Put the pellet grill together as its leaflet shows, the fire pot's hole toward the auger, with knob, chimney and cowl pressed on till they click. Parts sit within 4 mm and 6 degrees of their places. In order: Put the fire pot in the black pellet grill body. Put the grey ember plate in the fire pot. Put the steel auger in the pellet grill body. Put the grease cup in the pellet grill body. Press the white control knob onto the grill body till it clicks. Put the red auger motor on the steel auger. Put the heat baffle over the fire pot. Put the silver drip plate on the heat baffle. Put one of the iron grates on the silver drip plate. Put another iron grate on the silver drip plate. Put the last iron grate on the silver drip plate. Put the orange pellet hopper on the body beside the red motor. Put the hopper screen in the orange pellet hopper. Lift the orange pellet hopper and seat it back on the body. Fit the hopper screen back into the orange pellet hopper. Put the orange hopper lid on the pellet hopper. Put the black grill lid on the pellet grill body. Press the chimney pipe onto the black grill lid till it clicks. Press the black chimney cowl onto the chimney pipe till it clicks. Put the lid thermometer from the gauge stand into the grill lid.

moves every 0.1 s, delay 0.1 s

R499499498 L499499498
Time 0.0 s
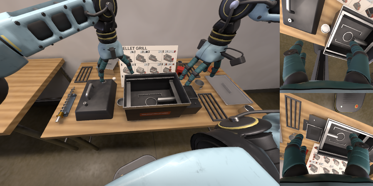C551 R557564330500600500408500461112t519434631i519566631m481566631r481434631e601506267 L473566338500600500592500539112t519566631i519434631m481434631r481566631e427523278 E477551

E510498
E535495
E565490
R500499499 L500500499 E585487
E584487
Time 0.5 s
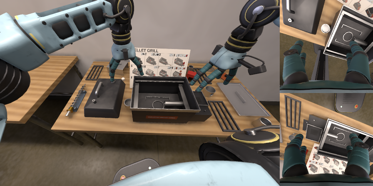C549 R575565316500600500402500480112t519434631i519566631m481566631r481434631e606507246 L494566341500600500598500520112t519566631i519434631m481434631r481566631e437524291 E488549

E560491
hold
hold
hold
hold
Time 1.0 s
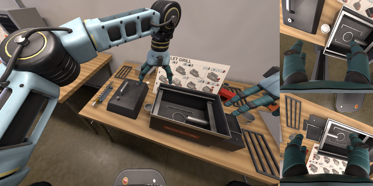C547 R590565298500600500400500501112t519434631i519566631m481566631r481434631e605507223 L516567339500600500600500499112t519566631i519434631m481434631r481566631e450524301 E500547

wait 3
R499496499e500496501 L498495499e500496500
R499489499e500489501 L498488499e500489500
R499479499e500480501 L498479499e501480500
R499470499e500474501 L499470498e502474499
R499465498e500471501 L499466498e503470499
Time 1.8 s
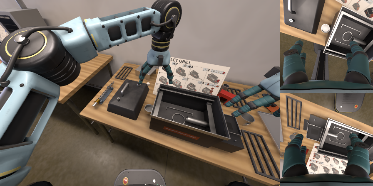C547 R590565298500600500400500501112t519434631i519566631m481566631r481434631e605507222 L516566339500600500600500499112t519566631i519434631m481434631r481566631e450524301 E500547

R499465498e500470501 L499465498e502470499
R499467499e500470501 L499467499e502470500
R498469499e500470501 L499469499e501471500
R498470499e500470501 L499470499e501471500
R498471499e500470501 L499472499e501471500
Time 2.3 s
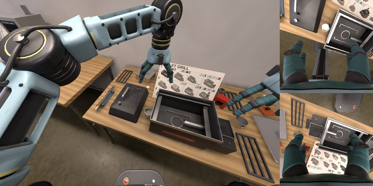C547 R590564298500600500400500501112t519434631i519566631m481566631r481434631e605507222 L516565339500600500600500499112t519566631i519434631m481434631r481566631e450523301 E500547

R499476499e501471502 L499477499e499473501
L499485499
hold
hold
hold
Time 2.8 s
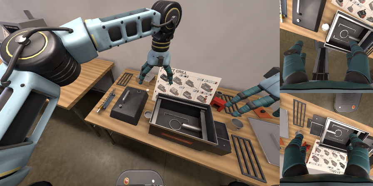C547 R590565298500600500400500501112t519434631i519566631m481566631r481434631e605507223 L516567339500600500600500499112t519566631i519434631m481434631r481566631e450524301 E500547

hold
hold
L495499497
L491500496
L478503493
L463506490
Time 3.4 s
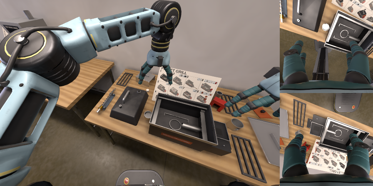C547 R590565298500600500400500501112t519434631i519566631m481566631r481434631e605507222 L515567338500600500600500499112t519566631i519434631m481434631r481566631e447524302 E500547

L443510485
L427513481
L416515477
L410516475
L408517474
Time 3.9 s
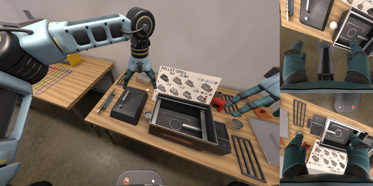C547 R590565298500600500400500501112t519434631i519566631m481566631r481434631e606507222 L492571333501600501600499499112t519566631i519434631m481434631r481566631e419525300 E500547

L407517474e417515462
L406518474
L406518474
L406518474
L407518473
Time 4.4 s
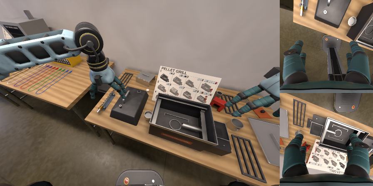C547 R590565298500600500400500501112t519434631i519566631m481566631r481434631e606507223 L457578325501600501600499499112t519566631i519434631m481434631r481566631e389533283 E500547

L407518474
L407518474
L408518474
L411517475
L421515477
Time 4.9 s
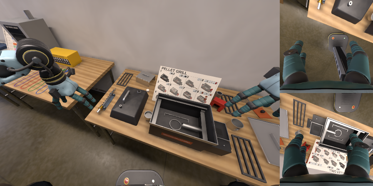C547 R590565298500600500400500501112t519434631i519566631m481566631r481434631e606507223 L423585316501600501600499499112t519566631i519434631m481434631r481566631e372546257 E500547

L434512480
L453509486
L470506491
L484503495
hold
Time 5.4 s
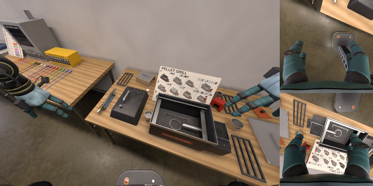C547 R590565298500600500400500501112t519434631i519566631m481566631r481434631e606507223 L402589311501600500600499499112t519566631i519434631m481434631r481566631e370552243 E500547

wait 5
L500499498
hold
hold
hold
B501499500
B506494497
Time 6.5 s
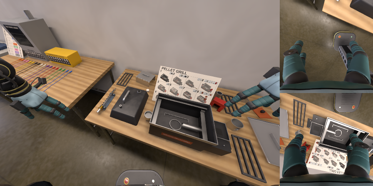C547 R590565298500600500400500501112t519434631i519566631m481566631r481434631e606507223 L401589311500600500600500499112t519566631i519434631m481434631r481566631e370552243 E500547

L501499499 B516484493
B528473488
B537464484
B541460482
B540460482
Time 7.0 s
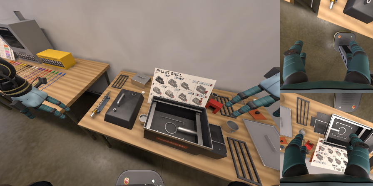C547 R591565298500600500400500501112t519434631i519566631m481566631r481434631e608507225 L402589311500600501600500499112t519566631i519434631m481434631r481566631e371552245 E500547

B534465485
B525474489
B514486494
hold
hold
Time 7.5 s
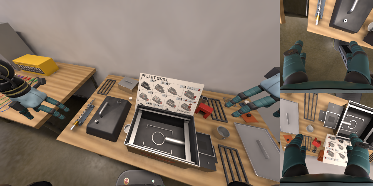C547 R590566297500600499400500501112t519434631i519566631m481566631r481434631e604507221 L400588310499600500600501499112t519566631i519434631m481434631r481566631e368552241 E500547

hold
hold
hold
hold
hold
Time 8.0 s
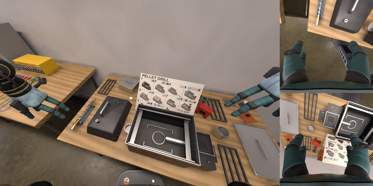C547 R590565298500600499400500501112t519434631i519566631m481566631r481434631e606507223 L401589311500600500600500499112t519566631i519434631m481434631r481566631e370552243 E500547

hold
hold
hold
hold
hold
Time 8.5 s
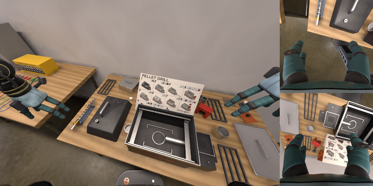C547 R590565298500600500400500501112t519434631i519566631m481566631r481434631e606507223 L401589311500600500600500499112t519566631i519434631m481434631r481566631e370552243 E500547

hold
Rt500501500i500499500m500499500r500501500
R501502499t500512500i500488500m500488500r500512500e503503501
R504506500e508509502
R510518502501500500500t500511500i500489500m500489500r500511500e515517503
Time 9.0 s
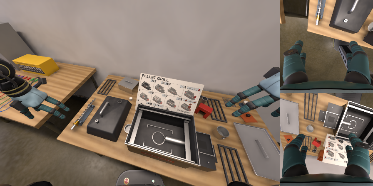C547 R591566298500600500400500501097t519444632i519557632m481557632r481443632e607508223 L401589311500600500600500499112t519566631i519434631m481434631r481566631e370552243 E500547

R517531505502499500500t500501500i500500499m500500499r500500499
R526547508504499500500t500509500i500487501m500487501r500513501
R533561511505498500500t500504500i500496500m500496500r500504500
R538570512505498500500
R540576513506498499500t500508500i500488500m500488500r500512500
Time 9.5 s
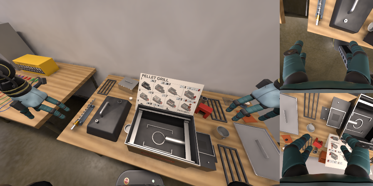C547 R600583302499600503400499500081t519451632i519549632m481549632r481451632e613515225 L401589311500600500600500499112t519566631i519434631m481434631r481566631e370552243 E500547

R542578513506498499500t500519499i500472498m500472498r500528498
R543580513507498499500t500498499i500502499m500502499r500498499
R543580513506498499500
R543580513506498499500
R543579513506498499500
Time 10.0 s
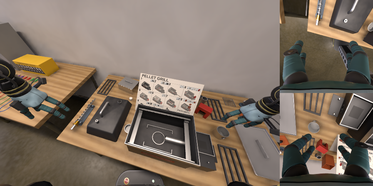C547 R616613307498599510400499497078t519452631i519546631m481546631r481454631e619525233 L401589310500600500600500499112t519566631i519434631m481434631r481566631e370552243 E500547

R542577512506498499500
R537569510506499498500
R531557508505499498500
R522540505
R514525503
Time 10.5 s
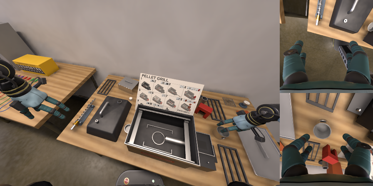C547 R629638311498599516400499495081t519451631i519549631m481549631r481451631e624541239 L401589310500600500600500499112t519566631i519434631m481434631r481566631e369552243 E500547

R508513501502500499500
hold
hold
hold
hold
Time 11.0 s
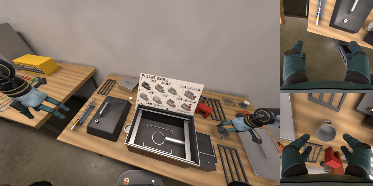C547 R631641312499598517400500495081t519451631i519549631m481549631r481451631e624543240 L401589310500600500600500499112t519566631i519434631m481434631r481566631e370552243 E500547

hold
hold
R499499499
R499498499
hold
hold
R500499499
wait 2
R500502499t500504501i500496501m500496501r500504501
R500506499t500510501i500487501m500487501r500513501
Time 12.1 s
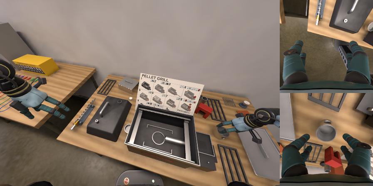C547 R631641312499598517400500495080t519452631i519548631m481548631r481452631e624543240 L401589310500600500600500499112t519566631i519434631m481434631r481566631e370552243 E500547

R500516500t500504500i500495500m500495500r500505500
R500526500t500509499i500486499m500486499r500514499
R499532500t500497499i500504499m500504499r500496499
R500532500t500496500
R500525499i500508500m500508500r500492500
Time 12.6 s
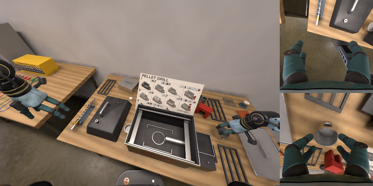C547 R631650312499598517400500495068t519457631i519541631m481541631r481459631e625549242 L401589310500600500600500499112t519566631i519434631m481434631r481566631e369552243 E500547

R500516499
hold
R499503499
hold
hold
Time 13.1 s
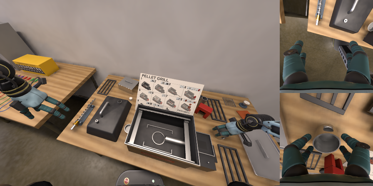C547 R631654312499598517400500495074t519455631i519545631m481545631r481455631e625553243 L401589310500600500600500499112t519566631i519434631m481434631r481566631e370552243 E500547

hold
Rt500505500i500495500m500495500r500505500
hold
Rt500505500
Rt500505500i500495500m500495500r500505500
Rt500505500i500495500m500495500r500505500
Rt500505500i500495500m500495500r500505500
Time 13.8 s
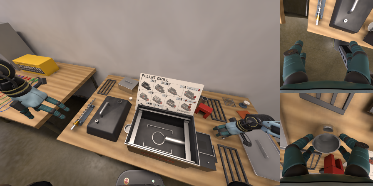C547 R631654312499598517400500495061t519462631i519539631m481539631r481461631e625553243 L401589310500600500600500499112t519566631i519434631m481434631r481566631e370552243 E500547

Rt500500501i500499500m500495500r500505500
Rt500499500m500500499r500505500
Rt500503500i500496500m500496500r500504500
Rt500511498i500486498m500486498r500513498
Rt500517497i500476495m500476495r500523495
Rt500518496i500473494m500473494r500526493
R500498499
R500497499t500516497
R500490499
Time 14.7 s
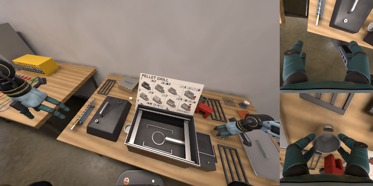C547 R631654312499598517400500495055t519465631i519537631m481536631r481467631e625553242 L401589310500600500600500499112t519566631i519434631m481434631r481566631e369552243 E500547

R499480499
R497464499500499500500
R493448498500497500500
R483437498500494500500
R470432497500488500500
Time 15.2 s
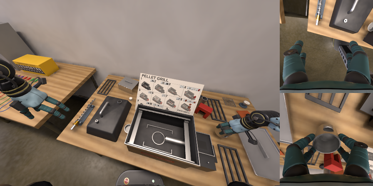C547 R629641312499598517400500493055t519465631i519537631m481536631r481467631e624542240 L401589310500600500600500499112t519566631i519434631m481434631r481566631e369552243 E500547

R454434496500482500500
R440439494500477500500
R429444493500473500500
R424447492500470501500
R421449492499469501500
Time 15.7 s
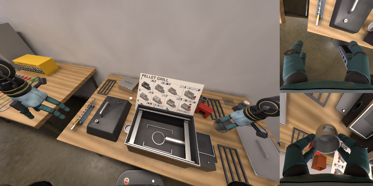C547 R608618311495598517406501465055t519465631i519537631m481536631r481467631e621528235 L401589310500600500600500499112t519566631i519434631m481434631r481566631e370552243 E500547

R420451492499468501500
R418455492499468500500
R416462492500467501500
R421470492500469501500
R434480493500473501500e512549533
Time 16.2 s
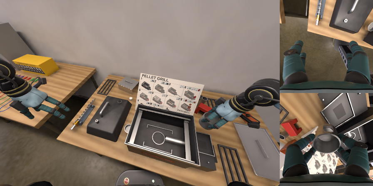C547 R577602309489599512428501430055t519465631i519537631m481536631r481467631e622532238 L401589310500600500600500499112t519566631i519434631m481434631r481566631e370552243 E500547

R447486495500479501500e504524534
R456491496501482501500
R455492496501482501500
R441492495500477501500
R426493494500472501500
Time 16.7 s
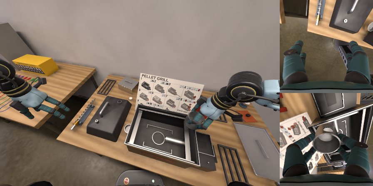C547 R558598307487599509449501414055t519465631i519537631m481536631r481467631e620528250 L401589310500600500600500499112t519566631i519434631m481434631r481566631e369552243 E500547

R418499494500469501500e450449563
R420509493500470502500e449467564
R435527493499475503500e456488560
R453545494500482503500e465507556
R473563495500489503500e477526551
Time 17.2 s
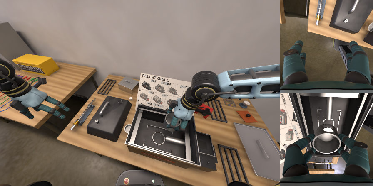C547 R532604306485599503482500402055t519465631i519537631m481536631r481467631e602514274 L401589310500600500600500499112t519566631i519434631m481434631r481566631e370552242 E500547

R487573497e479535547
R495572498e482534540
R499562498
R500544498
R501527497
